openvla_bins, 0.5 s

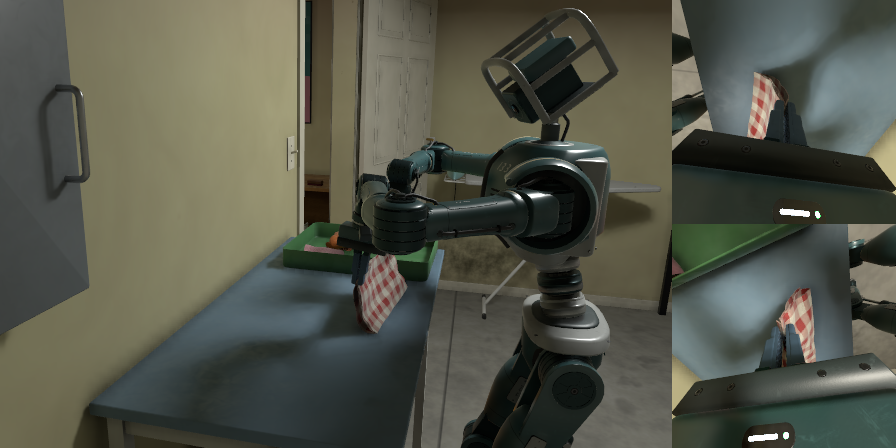R 143 66 1514, -12 95 27, 93 20 -30, 8. L 50 123 1283, -13 95 28, -94 -21 27, 4. Base. Camera 561, 2 -97 -25

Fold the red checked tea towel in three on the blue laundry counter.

130 55 110 123 116 108 16 146 57 105 124 121 107 15 128 128 128
